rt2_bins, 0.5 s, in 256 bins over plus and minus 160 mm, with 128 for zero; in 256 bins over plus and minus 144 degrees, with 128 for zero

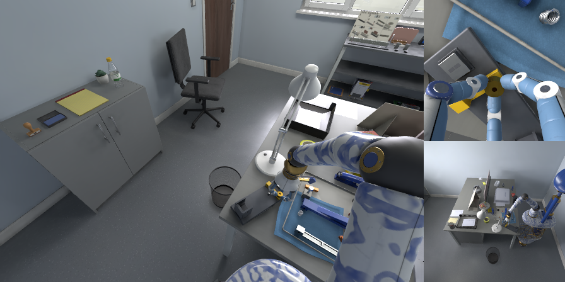R 483 141 51, -1 -1 -100, -100 5 1, 17, tips 0 -17 146, 15 8 145, -14 8 145. Base. Head 31 46. Camera 9 193 764, 59 36 -72, 52 -85 0

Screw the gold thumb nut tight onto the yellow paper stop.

0 128 128 124 128 128 128 250 128 128 128 128 128 128 128 128 128 128 128 128 128 128
